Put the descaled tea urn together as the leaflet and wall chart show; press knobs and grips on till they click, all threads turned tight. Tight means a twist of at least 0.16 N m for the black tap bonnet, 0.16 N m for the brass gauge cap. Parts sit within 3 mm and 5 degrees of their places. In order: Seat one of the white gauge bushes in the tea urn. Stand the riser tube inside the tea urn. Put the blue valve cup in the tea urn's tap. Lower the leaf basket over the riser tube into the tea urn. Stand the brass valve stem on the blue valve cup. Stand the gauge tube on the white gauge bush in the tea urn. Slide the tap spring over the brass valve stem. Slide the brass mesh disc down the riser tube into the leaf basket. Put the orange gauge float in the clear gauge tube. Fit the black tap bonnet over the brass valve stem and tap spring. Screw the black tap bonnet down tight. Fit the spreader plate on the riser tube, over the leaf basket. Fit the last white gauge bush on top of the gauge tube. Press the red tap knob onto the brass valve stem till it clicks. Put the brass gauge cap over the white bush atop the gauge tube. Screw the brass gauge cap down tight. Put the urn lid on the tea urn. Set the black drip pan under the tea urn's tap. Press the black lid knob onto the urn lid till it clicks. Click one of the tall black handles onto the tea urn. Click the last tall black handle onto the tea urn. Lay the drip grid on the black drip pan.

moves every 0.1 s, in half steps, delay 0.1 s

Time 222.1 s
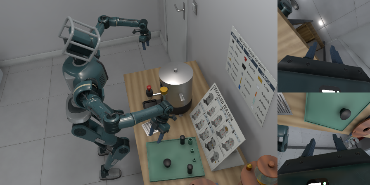C546 R493826460463590477555501417059e443762450 L481829691500600500551500586044e407766699

R558566407500536496500
R550570419499532494500
R538564440499524494500
R521550466498512496500
R511532486
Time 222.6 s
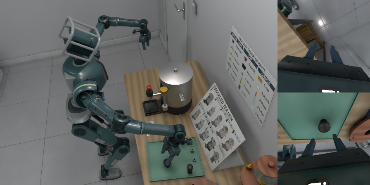C546 R504841442461591487533501406059e453770456 L481829691500600500551500586044e407766699

R505516496
hold
R500500500500500500500
R500500500
hold
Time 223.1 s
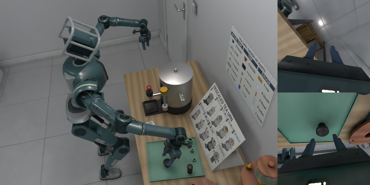C546 R504843441462591487533500406059e454771457 L481829691500600500551500586044e407766699

R500504500
R500510500
R502518499
R503524501
R501526502
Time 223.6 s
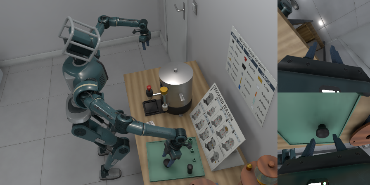C546 R504846441462591487533500406059e455773458 L481829691500600500551500586044e407766699

R498526501
R500524500
R500520500
R500512500
R500506500
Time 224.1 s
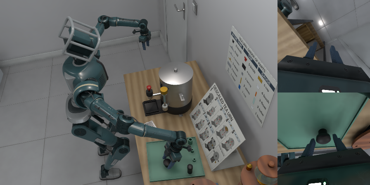C546 R504852441462591487533500406059e455775458 L481829691500600500551500586044e407766699

hold
hold
R500500500500500500472
hold
hold
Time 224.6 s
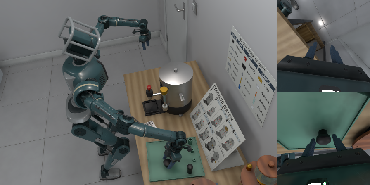C546 R504852442462591487533500406048e456775458 L481829691500600500551500586044e407766699

hold
hold
hold
hold
hold
